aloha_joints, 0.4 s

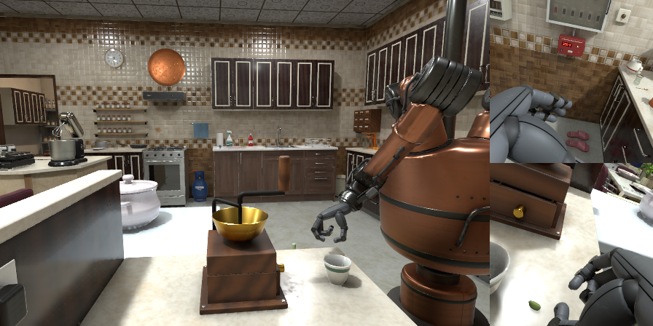R joints 20 79 -45 137 13 -69 93, 176 -470 960, 44 -16 -89, -34 -94 1, 10, tips 15 23 91, 14 56 91, 5 36 62, -9 34 55. L joints -16 6 -6 141 -6 -21 56, 447 55 1347, 32 -78 -54, -90 -43 9, 81, tips 13 10 103, 18 -89 104, 3 -89 105, -11 -90 102. Torso joints 359. Camera 850 -760 1264, -99 10 -13, 10 99 0
[-0.280, 0.098, -0.108, 2.454, -0.112, -0.362, 0.969, 1.00, 0.013, 0.010, 0.103, 0.018, -0.089, 0.104, 0.003, -0.089, 0.105, -0.011, -0.090, 0.102, 0.353, 1.371, -0.780, 2.393, 0.228, -1.200, 1.621, 0.13, 0.015, 0.023, 0.091, 0.014, 0.056, 0.091, 0.005, 0.036, 0.062, -0.009, 0.034, 0.055, 0.359]

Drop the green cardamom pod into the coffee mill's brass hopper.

[-0.281, 0.098, -0.108, 2.454, -0.111, -0.362, 0.969, 1.00, 0.013, 0.010, 0.103, 0.018, -0.089, 0.104, 0.003, -0.089, 0.105, -0.011, -0.090, 0.102, 0.358, 1.399, -0.758, 2.315, 0.262, -1.148, 1.602, 0.13, 0.015, 0.023, 0.091, 0.014, 0.056, 0.091, 0.005, 0.036, 0.061, -0.009, 0.034, 0.055, 0.359]
